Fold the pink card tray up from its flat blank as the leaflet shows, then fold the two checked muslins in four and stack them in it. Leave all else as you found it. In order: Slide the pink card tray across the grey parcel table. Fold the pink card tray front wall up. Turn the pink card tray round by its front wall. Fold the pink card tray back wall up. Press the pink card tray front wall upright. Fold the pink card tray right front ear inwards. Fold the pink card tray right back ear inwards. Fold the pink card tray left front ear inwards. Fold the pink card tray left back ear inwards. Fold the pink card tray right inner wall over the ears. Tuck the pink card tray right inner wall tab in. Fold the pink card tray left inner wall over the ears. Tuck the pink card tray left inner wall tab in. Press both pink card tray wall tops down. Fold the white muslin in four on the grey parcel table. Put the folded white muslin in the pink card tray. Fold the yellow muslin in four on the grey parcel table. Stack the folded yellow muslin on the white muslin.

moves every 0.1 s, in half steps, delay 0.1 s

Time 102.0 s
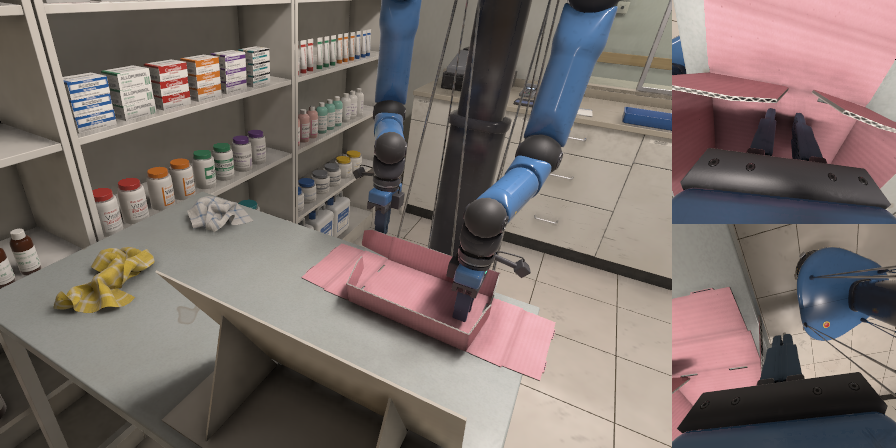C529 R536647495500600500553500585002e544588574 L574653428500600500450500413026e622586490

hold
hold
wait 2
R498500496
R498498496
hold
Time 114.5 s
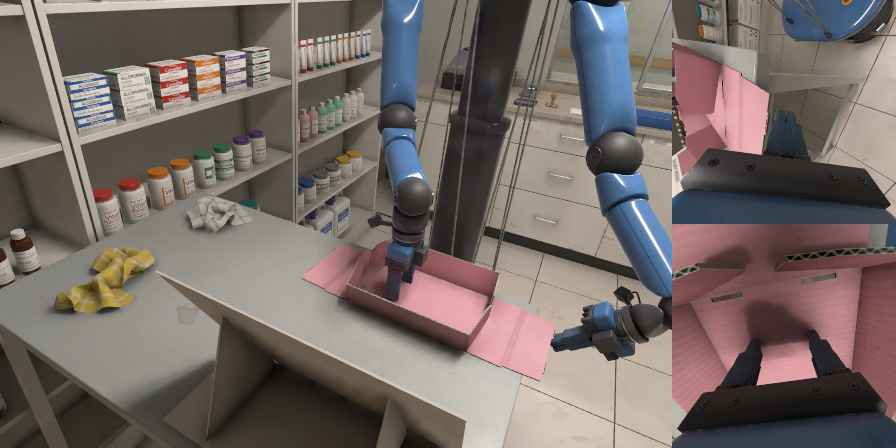C529 R543653447500600500553500585065e543581524 L618661415441572537561570462003e643574458

L482514506
L485510503
L490506499
hold
hold
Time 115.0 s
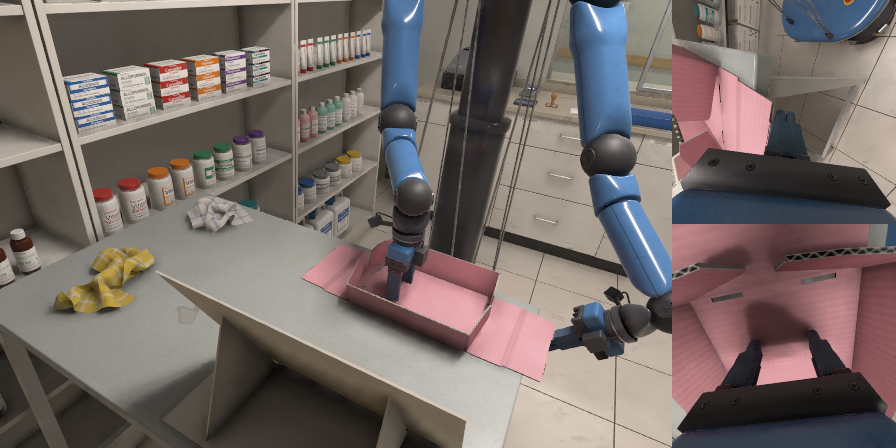C529 R543653447499600500553500585065e543581524 L616662417441572537561570462002e642575460

L490500499
L489494501
L489486501502500501500
L486480501503500503500
L485478503503500503500
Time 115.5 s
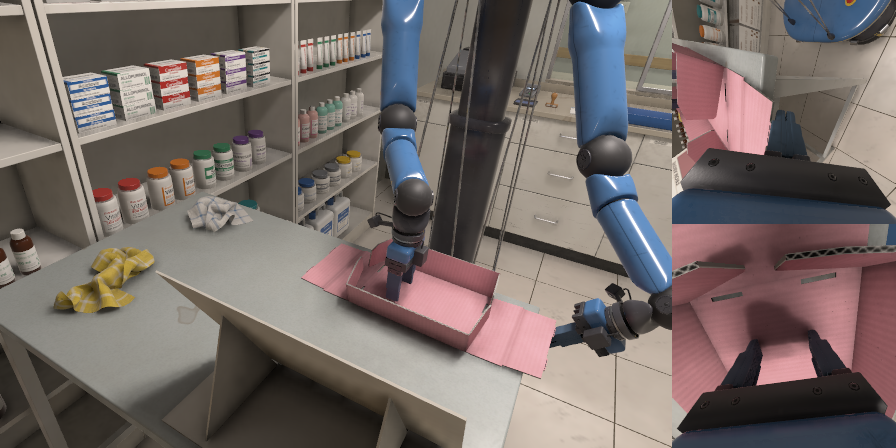C529 R543653446500600500553500585065e543581524 L616658417440571537560570462001e642577463

L483478504503502503500
L482480506503502503500
L479480506
L477480509503500503500
L474480510
